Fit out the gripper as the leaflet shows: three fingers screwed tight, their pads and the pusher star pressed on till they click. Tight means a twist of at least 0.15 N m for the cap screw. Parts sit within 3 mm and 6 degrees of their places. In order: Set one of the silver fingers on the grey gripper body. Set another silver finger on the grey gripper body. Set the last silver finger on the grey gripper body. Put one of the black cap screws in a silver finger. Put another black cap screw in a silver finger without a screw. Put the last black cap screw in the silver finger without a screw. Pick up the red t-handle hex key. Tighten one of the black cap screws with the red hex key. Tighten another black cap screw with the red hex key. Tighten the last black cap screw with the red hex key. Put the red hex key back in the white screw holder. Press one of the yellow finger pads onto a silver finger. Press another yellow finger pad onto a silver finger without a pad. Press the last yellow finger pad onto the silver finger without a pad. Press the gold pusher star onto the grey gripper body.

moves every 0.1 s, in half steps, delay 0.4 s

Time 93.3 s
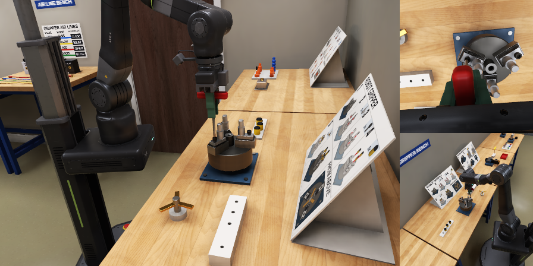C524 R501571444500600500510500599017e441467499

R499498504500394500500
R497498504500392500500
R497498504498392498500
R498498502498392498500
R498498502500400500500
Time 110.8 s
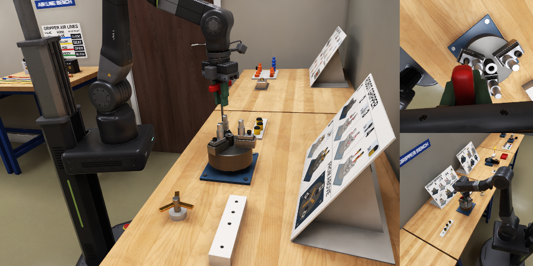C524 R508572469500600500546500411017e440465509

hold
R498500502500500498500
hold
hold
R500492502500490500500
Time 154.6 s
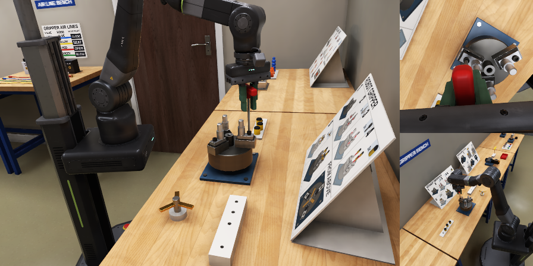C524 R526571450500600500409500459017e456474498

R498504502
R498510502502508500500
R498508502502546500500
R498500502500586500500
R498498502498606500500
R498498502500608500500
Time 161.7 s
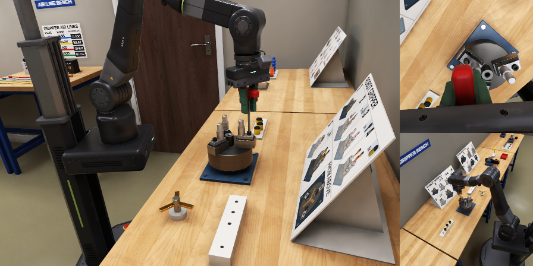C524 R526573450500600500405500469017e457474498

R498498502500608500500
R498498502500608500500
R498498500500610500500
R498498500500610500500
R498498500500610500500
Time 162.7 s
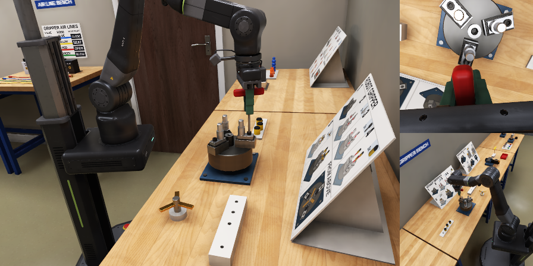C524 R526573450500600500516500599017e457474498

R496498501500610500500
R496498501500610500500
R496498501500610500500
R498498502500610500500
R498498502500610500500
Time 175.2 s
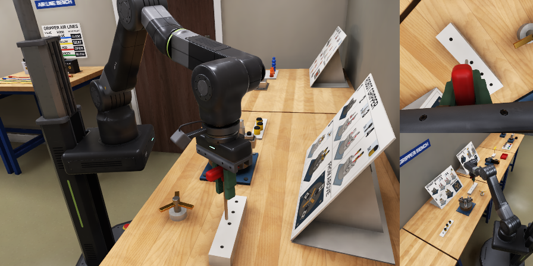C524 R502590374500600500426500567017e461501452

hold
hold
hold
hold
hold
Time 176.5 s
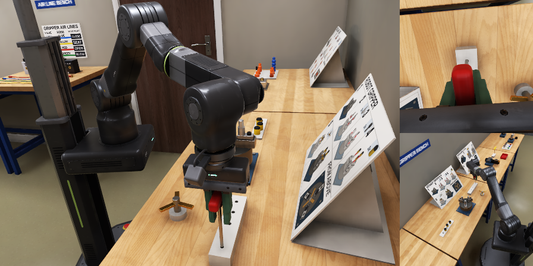C524 R499595365500600500404500530017e461508446

R498508502
R498508502
R500508502
R500508502
R500510502
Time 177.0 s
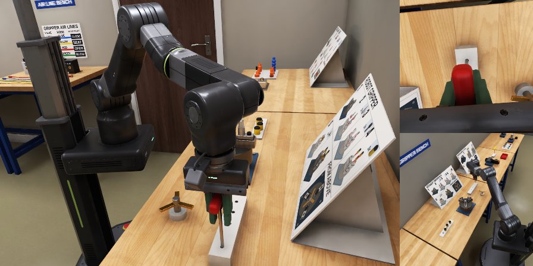C524 R499597366501600501404500530017e462509445

R498510502
R498510502
R498508502
R499508504
R499510504
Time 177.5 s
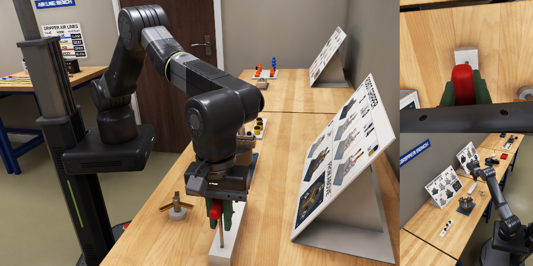C524 R499600366500600501404500530017e462510445

R500510502
R498506502
hold
hold
R498498502500500500525
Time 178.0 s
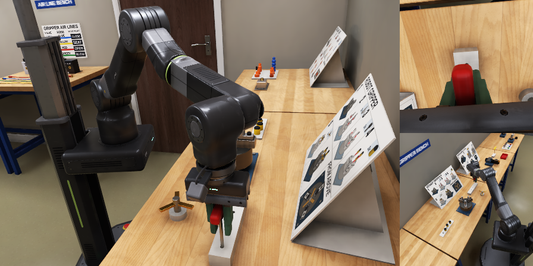C524 R499603366500600501404500530017e463511444

hold
hold
hold
hold
hold
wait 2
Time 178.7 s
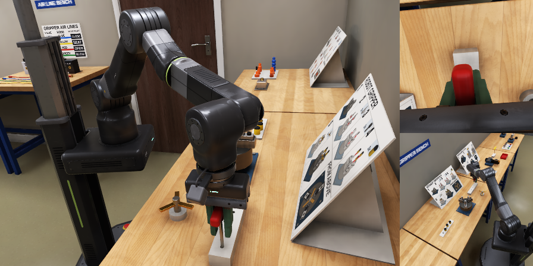C524 R499603366501600501404500530032e463511444

hold
R500484502
R500472502
R498460502
R498456502
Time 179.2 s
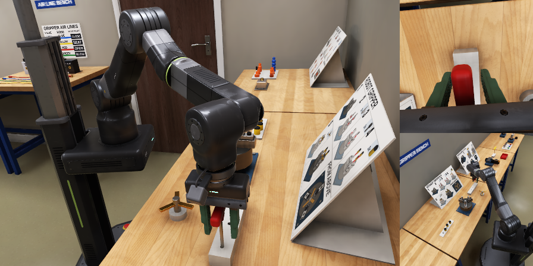C524 R499603366501600501404500530042e463511444

R498450502
R498448502
R497444504
R499444506500502500500
R504446519502516498500
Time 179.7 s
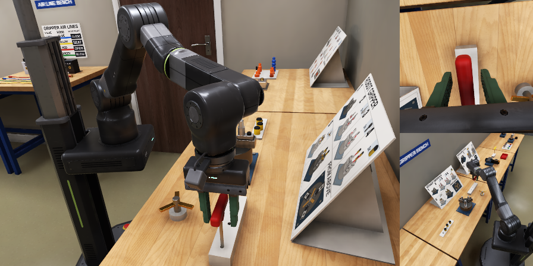C524 R499593366501600501404500530042e461508446

R507454537504532497500
R513464566507546495500
R522472590509556495500
R527478602513562496500
R526486606515562496489
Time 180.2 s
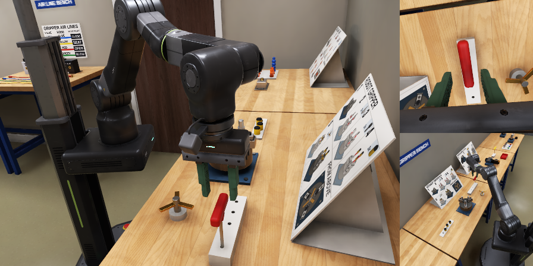C524 R500580370502600502409501541042e459501450

R524490606514562498500
R524492606514562498500
R524494606516562498500
R526494606518560500500
R526494604518560500500
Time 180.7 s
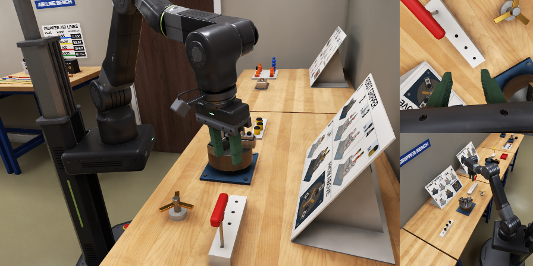C524 R507575396509599510445497584039e456487466

R526494604518560500500
R524494606520560503500
R524494606522560503500
R524492606524562505500
R524492606524562505500
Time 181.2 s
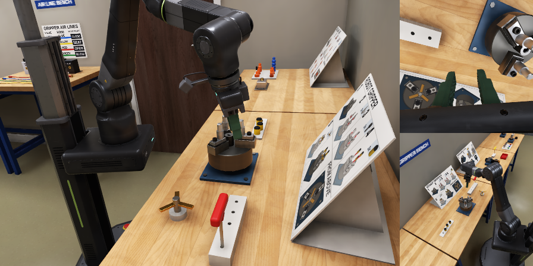C524 R515574425517597517499483599031e453477481

R526494606525562507500
R526494606527562508500
R526494604527562510500
R524494604529564512500
R524494606531564512500
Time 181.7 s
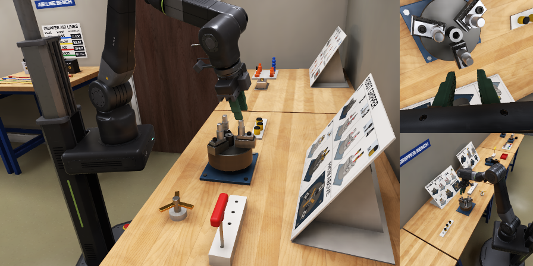C524 R522573453524594525554466577031e448471494

R526496606533562512500
R527506602532562514500
R529518599532560514500
R530532595532558514500
R531548587532556514500
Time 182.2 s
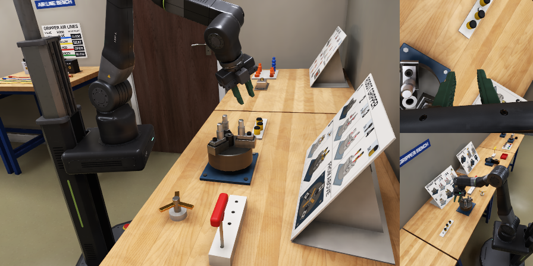C524 R530572482532589533589460522031e445468504

R532562577532552516500
R532572565532548514500
R527582552530546514500
R525582542528542514500
R520568529523532509500
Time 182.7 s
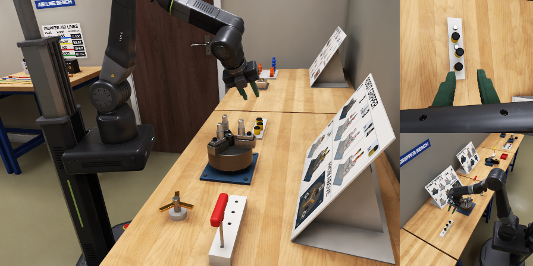C524 R538582506538584539590477462031e452470510

R514550516517520506500
R505526507510510503500
hold
hold
hold
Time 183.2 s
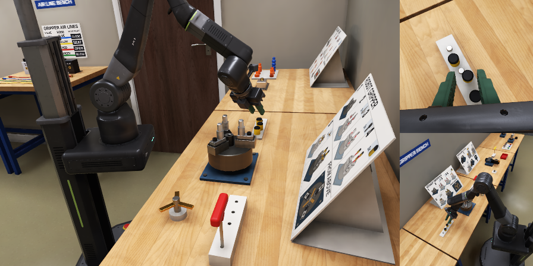C524 R545602517543578545573499432031e468478509

hold
hold
R504522501500502500500
R508544503
R511550508
R509542509
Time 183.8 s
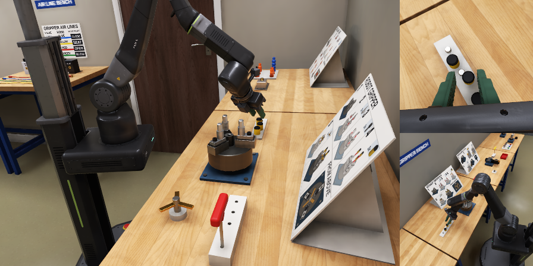C524 R545603517544578545572500431031e469479508

R503524506
hold
R498498500
hold
hold
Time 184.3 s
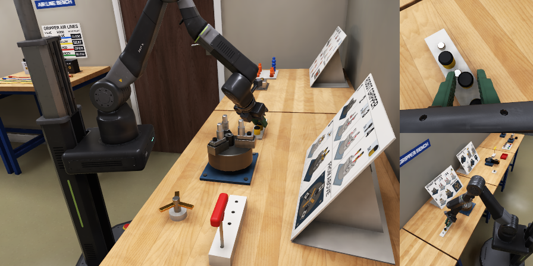C524 R547613518544578545571500430031e478486507

hold
hold
R498498500
hold
hold
R498500500500500500469
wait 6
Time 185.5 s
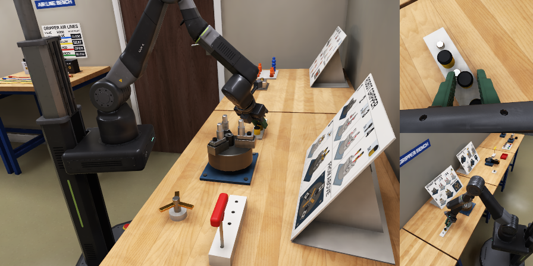C524 R547614518544578545571500430023e478486507

hold
R498482500
R498464498
R491452491500504500500
R481444477500508500500
R468438455498510500500
R458434440498512500500
R451436431500514502500
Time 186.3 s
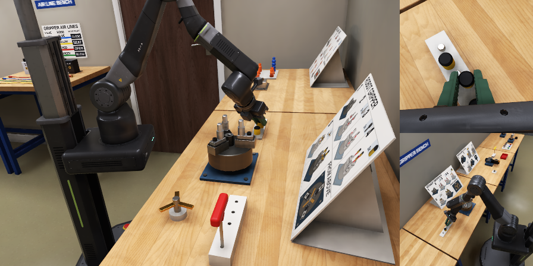C524 R547609518544578545571500430021e473482508

R449442427500514502500
R448446424500514500500
R446446424500514500500
R446448424500514500500
R448448424498514500500
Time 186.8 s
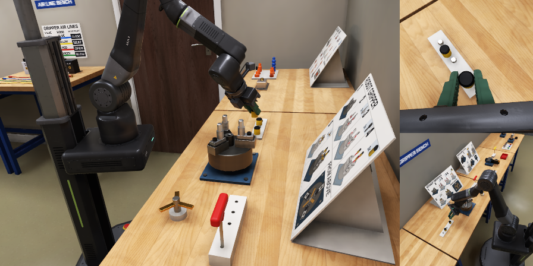C524 R537592503548578539563500422021e454471505

R446450422498514500500
R444454422500514500500
R447466426500514500500
R454478433500512500500
R468498453500508500500
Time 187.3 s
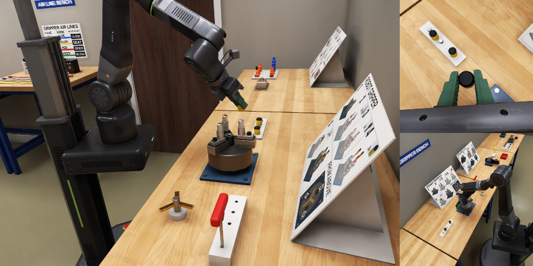C524 R523578482554578532552499414021e437465503

R481512473500506502500
R493512491
R498504500
hold
hold
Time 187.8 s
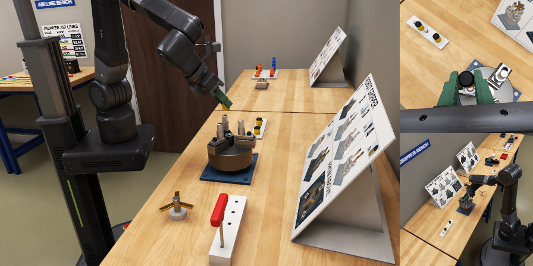C524 R511572465557578527543500409021e431464501

hold
hold
R500500502
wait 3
R499504504500500498500
R501508504
R500516502
R500522500
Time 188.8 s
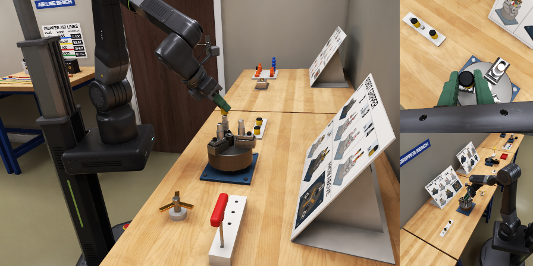C524 R511574464557578526542500409021e431464501

R500524500
R500522500
R500518500
R500516500
R500510500
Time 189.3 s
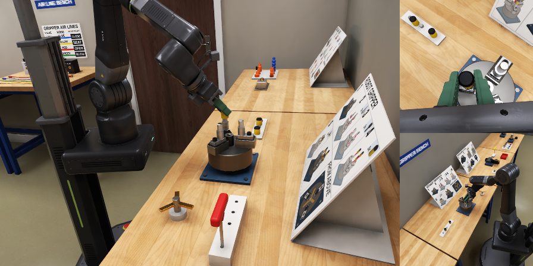C524 R511578465557578526542500409021e434465498

hold
R500502500
R500496500
hold
hold
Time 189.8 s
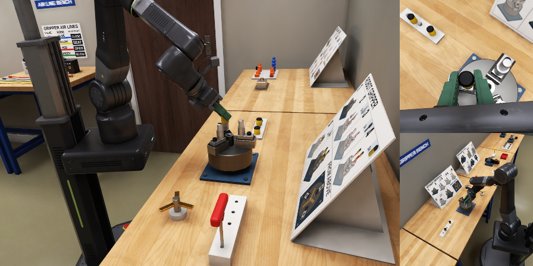C524 R511580465558577527542500409021e436466497

R500498502500500500500
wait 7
R500498502500500500514
R500498502500500500509
hold
hold
R498500502
hold
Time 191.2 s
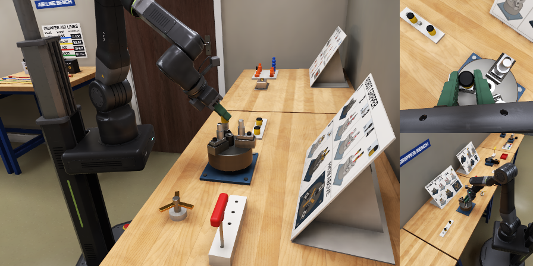C524 R511580465557578526542500409021e435466497

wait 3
R500486502
R500470502
R501456504
R505448511
R513450526500498500500
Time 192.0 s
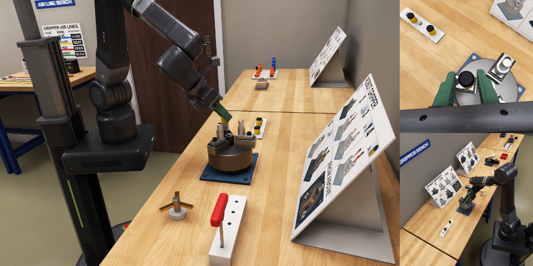C524 R511580465557578526542500409030e435466498

R522462543500494500500
R534488565498492500500
R544512580500490500500
R545532587500490500500
R545546585500490500500
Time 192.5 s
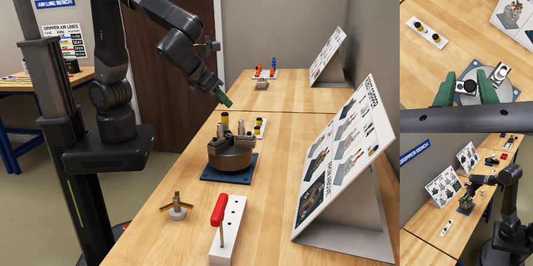C524 R513569468557578527543500410030e429463505

R544552582500490498500
R544554582500490498500
R544554582500490500500
R542554582502490500500
R542554580502490498500
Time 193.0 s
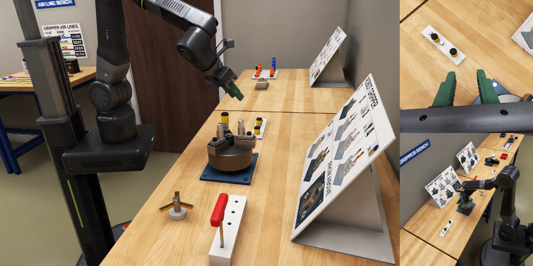C524 R525575490554578531551500414030e437465508

R544554580500490498500
R542554578500490498500
R539554574500492500500
R531546557500494500500
R521534539500496498500
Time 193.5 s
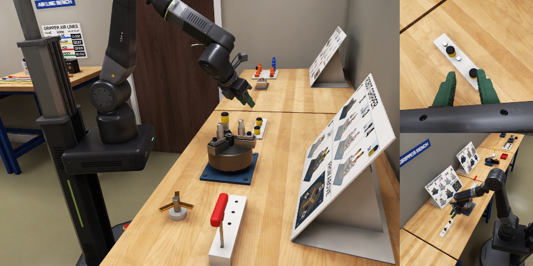C524 R537590512551578537559500419030e455471511

R510516517
R501504506
hold
hold
hold
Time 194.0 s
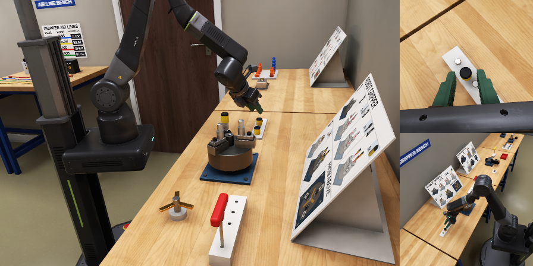C524 R546603527549578539564499423030e467478515

hold
R498498498
R499498496
hold
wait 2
R503520506
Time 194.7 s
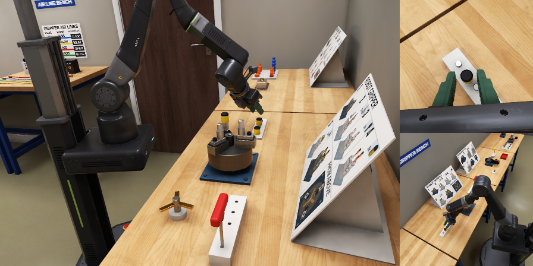C524 R546603527549578540564499423030e468478515

R509542511502498500500
R511550511
R509542507500500500500
R503522504
R499506504
hold
